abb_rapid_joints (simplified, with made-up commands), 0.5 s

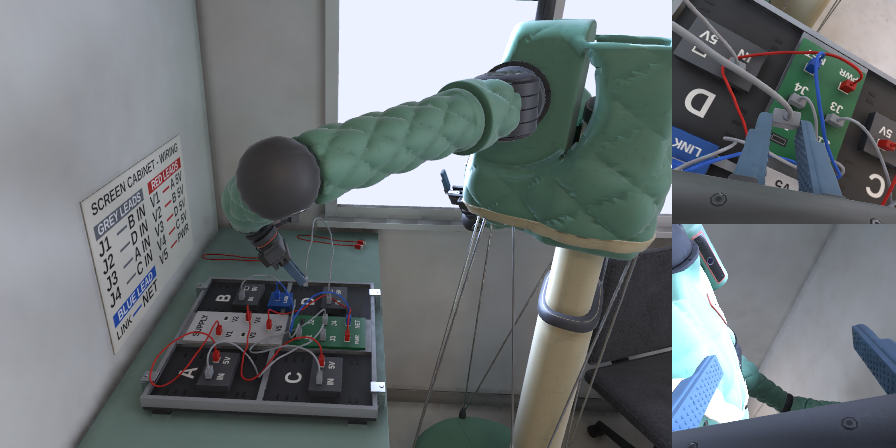R joints -45 29 -11 131 -8 76 58, 244 -188 1178, 20 47 86, 98 -15 -14, 110. L joints 84 72 -116 116 109 -74 -104, 482 384 1031, -50 -29 -81, -63 77 12, 21. Torso joints 931. Base. Camera -108 1272 1664, 44 -80 -41, -88 -48 1
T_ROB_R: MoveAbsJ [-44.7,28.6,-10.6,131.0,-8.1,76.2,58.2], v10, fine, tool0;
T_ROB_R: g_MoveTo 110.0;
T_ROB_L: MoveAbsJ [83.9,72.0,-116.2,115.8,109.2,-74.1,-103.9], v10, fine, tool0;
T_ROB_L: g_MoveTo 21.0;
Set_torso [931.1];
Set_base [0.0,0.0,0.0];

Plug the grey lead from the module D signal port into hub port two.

T_ROB_R: MoveAbsJ [-44.6,28.6,-10.6,130.9,-8.1,76.3,58.2], v10, fine, tool0;
T_ROB_L: MoveAbsJ [79.9,69.7,-117.1,110.0,110.2,-75.2,-123.4], v150, fine, tool0;
T_ROB_L: g_MoveTo 0.0;
